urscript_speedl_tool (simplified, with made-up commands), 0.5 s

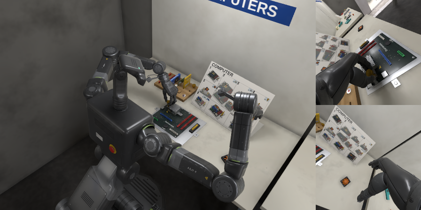R 366 775 707, 0 100 0, 69 0 72, 96, tips 15 -12 123, 21 106 124, 4 106 125, -13 107 122, -28 104 102. L 74 1043 1120, -1 100 0, -68 -1 73, 18, tips 16 -29 124, 24 -61 125, 7 -63 125, -10 -43 56, -22 -42 51. Base. Camera 1110, 0 69 72, 100 -1 0

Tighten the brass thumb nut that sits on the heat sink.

right: speedl(in_tool([-0.001, 0.001, 0.001, 0.00, 0.00, 0.00]), a=5)
right: rq_move(0)
right: set_thumb([0.000, 0.000, 0.000])
right: set_index([0.000, 0.000, 0.000])
right: set_middle([0.000, 0.000, 0.000])
right: set_ring([0.000, 0.000, 0.000])
right: set_little([0.000, 0.000, 0.000])
left: speedl(in_tool([0.001, -0.001, 0.001, 0.00, -0.01, 1.97]), a=5)
left: rq_move(247)
left: set_thumb([0.000, 0.002, 0.000])
left: set_index([0.000, 0.004, 0.000])
left: set_middle([0.000, 0.000, 0.000])
left: set_ring([0.000, 0.000, 0.000])
left: set_little([0.000, 0.000, 0.000])
set_base([0.000, 0.000, 0.000])
